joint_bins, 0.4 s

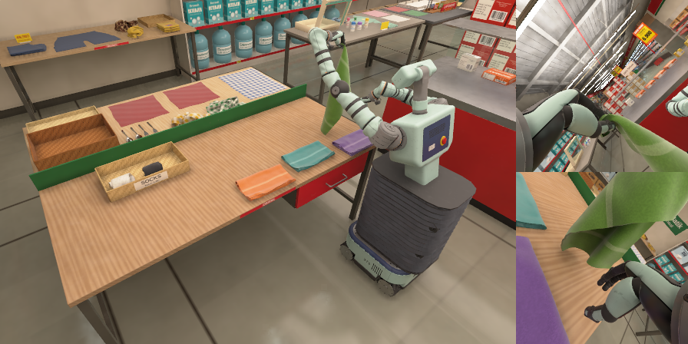R joints 80 50 -41 131 94 -119 101, 491 -63 892, 5 2 -100, 92 39 5, 40, tips 12 13 104, 18 66 105, 3 66 105. L joints 125 34 -3 31 142 -121 0, 595 63 1282, -2 -64 -77, 2 77 -64, 0, tips 17 -32 105, 18 -43 106, 4 -33 103. Torso joints 112. Base. Camera -516 1408 1814, 62 -45 -64, -58 -81 0

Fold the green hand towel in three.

128 128 128 128 128 128 128 127 128 128 128 128 128 128 128 128 128 128 128 128 128 128 128 128 0 128 128 128 128 128 128 128 128 128 128 128 128 128
